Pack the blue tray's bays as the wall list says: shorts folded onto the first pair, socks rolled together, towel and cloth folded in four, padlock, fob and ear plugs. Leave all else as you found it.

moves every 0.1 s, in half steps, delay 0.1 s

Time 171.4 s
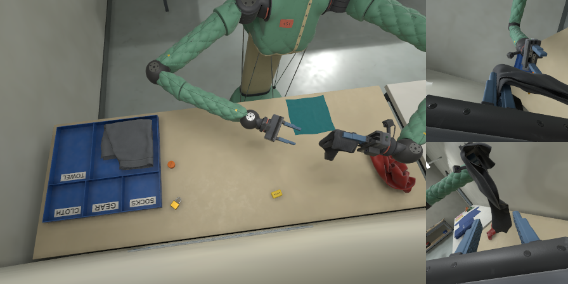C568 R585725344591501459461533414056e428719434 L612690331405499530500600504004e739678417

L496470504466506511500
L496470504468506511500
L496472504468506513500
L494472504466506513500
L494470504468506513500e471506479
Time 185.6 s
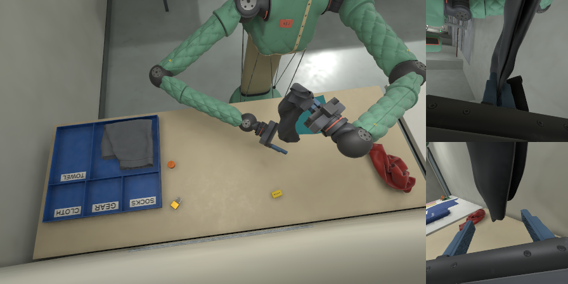C568 R581738340586504449449500414084e429731438 L563654353441500581419501441004e687684392

L500532504
L500538504e484520495
L500536504498502500500
L500532506
L500528506
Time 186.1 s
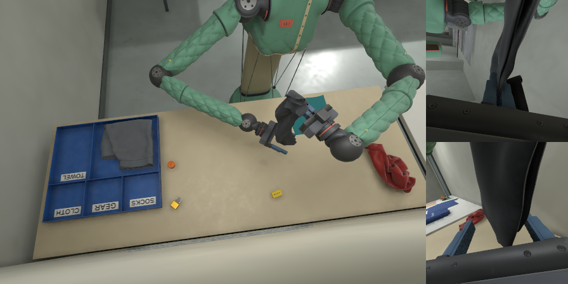C568 R581738340586504449449500414084e429731438 L563664353441501581419500441004e688688392

L502520504
L502512504
L502504504
hold
hold
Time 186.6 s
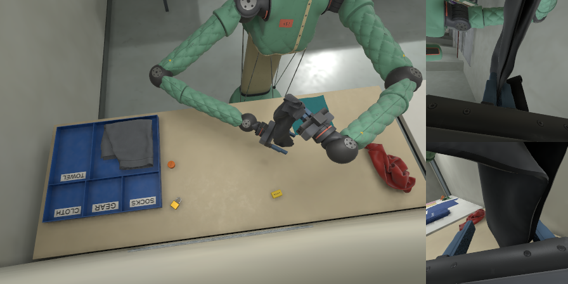C568 R581738340586504449449500414084e429731438 L563668353441501581419500441004e688692392

hold
R502498502500500500460
R502498502500500500460
R502498504500500500460
R502496504500500500460
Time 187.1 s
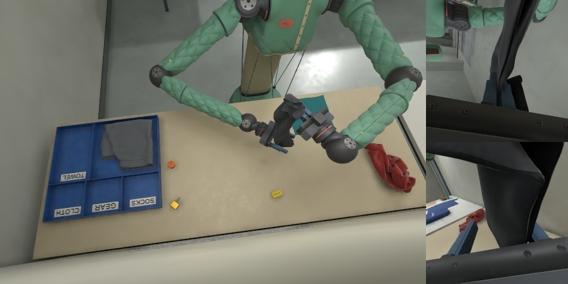C568 R581738340586504449449500414063e429731438 L563668353441501581419500441004e688692392

R502496504500500500460
R502498502500500500460
R502498502500500500464
hold
hold
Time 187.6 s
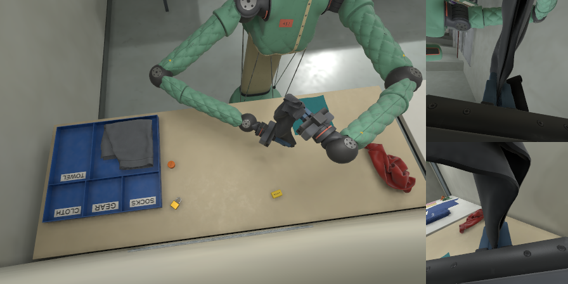C568 R581738340586504449449500414004e429731438 L563668353441501581419500441004e688692392

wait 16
L506498504
L518500507500498502500
L532502513498496504500
L553508518496494504500e544518512
L565514524496492504500e563520520
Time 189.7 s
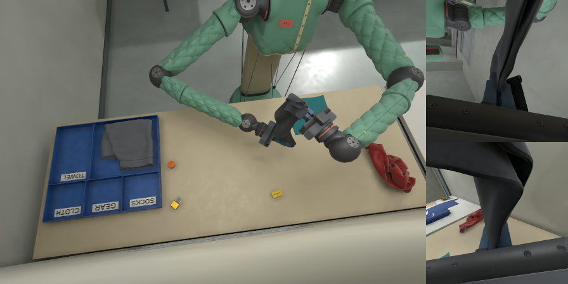C568 R581738340586504449449500414004e429731438 L566669354440500580420499440004e693693393

L567520526496490504500e565526522
L563522526496492504500e563528526
L561524526496492504500
L559526526496492504500
L557528526496492504500
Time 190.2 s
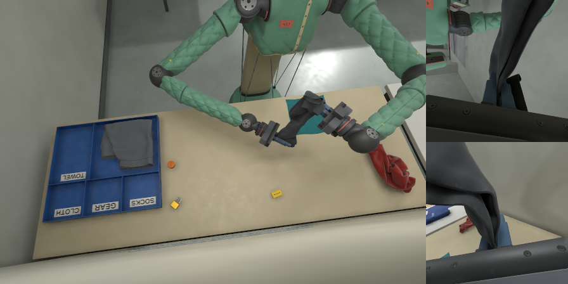C568 R581738340586504449449500414004e429731438 L583675360433501574426494433004e714699401

L557532528496492506500e555532532
L555532530494492506500
L557538534494492504500
L553544534496492502500
L551548534496492504500e551530540
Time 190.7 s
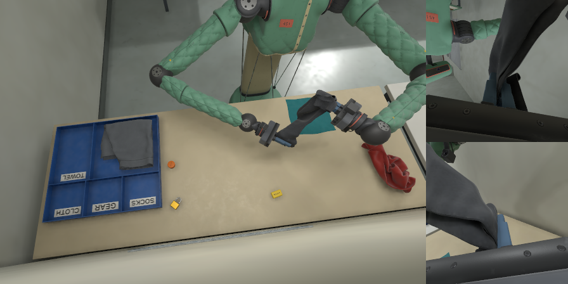C568 R581738340586504449449500414004e429731438 L598685367427500568432488427004e733706412

L547550530494492504500e545528538
L543550524496492502500
L537552515496492502500
L532556509496492502500
L530562505498492502500
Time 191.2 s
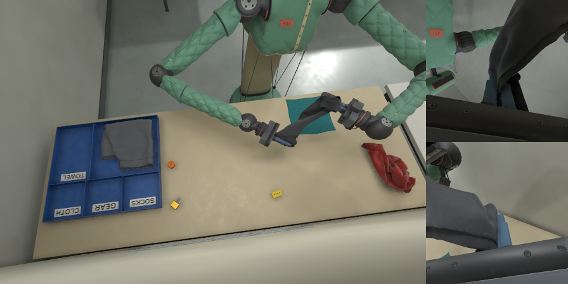C568 R581738340586504449449500414004e429731439 L610699374422501562439484423004e747714424

L528564501500490500500e517530523
L524568499500490500500e515526521
L522570499498492500500
L518568497498492500500
L512566494500490500500
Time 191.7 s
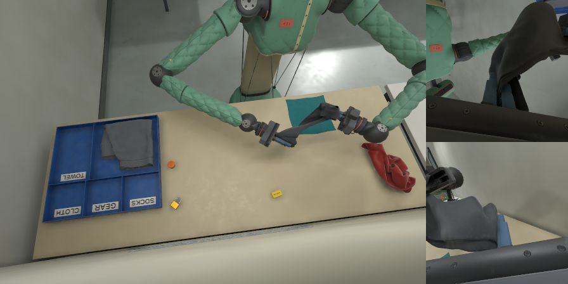C568 R581738340586504449449500414004e429731438 L617718374417500555445483418004e753723432

L506562488e490530500
L499560482e480526489
L491556474e467526477
L483552465
L481544463498498500500
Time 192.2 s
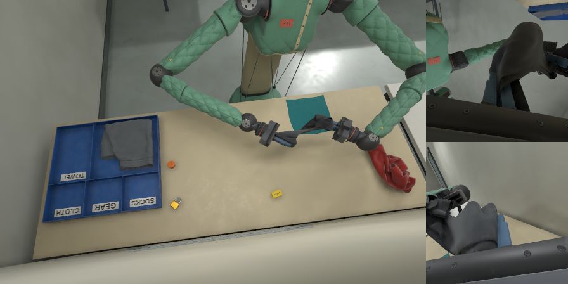C568 R581738340586504449449500414004e429731439 L617736369415500552449483416004e751730433

L481538465
L483528471
L487516480
L496506492
hold
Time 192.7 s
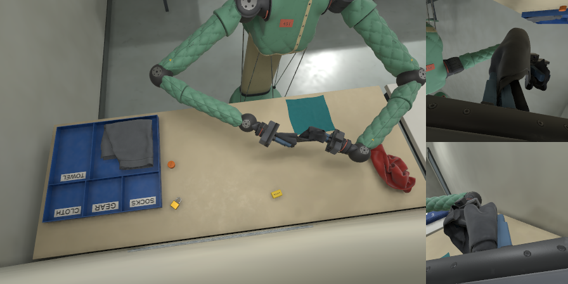C568 R581738340586504449449500414004e429731438 L612746359414501551449483416004e742736427

hold
hold
L500498502
hold
hold
hold
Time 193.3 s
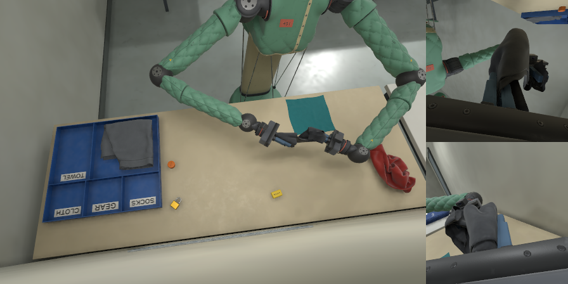C568 R581738340586504449449500414004e429731439 L611747359414501551449483416004e742736427

L492500506
L480504513
L469508517e477508485
L461512519
L455512524
L457512522
